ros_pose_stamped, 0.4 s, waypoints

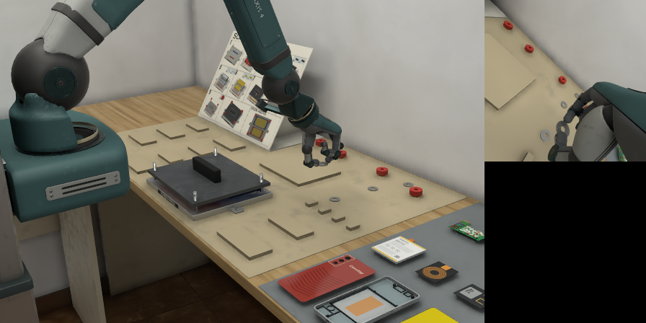R 610 9 84, 3 0 -100, 100 -1 3, 9, tips 18 30 107, 18 63 108, 6 44 66. Base. Camera -160 -924 568, 48 80 -36, 85 -53 -3
pose: {position: {x: 0.6100, y: 0.0088, z: 0.0842}, orientation: {x: 0.710, y: 0.704, z: 0.009, w: 0.011}}
gripper: {position: 0.0092}
thumb: {thumb_x: 0.0178, thumb_y: 0.0295, thumb_z: 0.1065}
index: {index_x: 0.0180, index_y: 0.0634, index_z: 0.1083}
middle: {middle_x: 0.0061, middle_y: 0.0440, middle_z: 0.0655}
base: {forward: 0.0000, left: 0.0000, turn_left: 0.000}

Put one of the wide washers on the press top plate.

pose: {position: {x: 0.5221, y: 0.0998, z: 0.0837}, orientation: {x: 0.640, y: 0.768, z: 0.007, w: 0.009}}
gripper: {position: 0.0000}
thumb: {thumb_x: 0.0174, thumb_y: 0.0319, thumb_z: 0.1049}
index: {index_x: 0.0187, index_y: 0.0592, index_z: 0.1066}
middle: {middle_x: 0.0061, middle_y: 0.0440, middle_z: 0.0654}
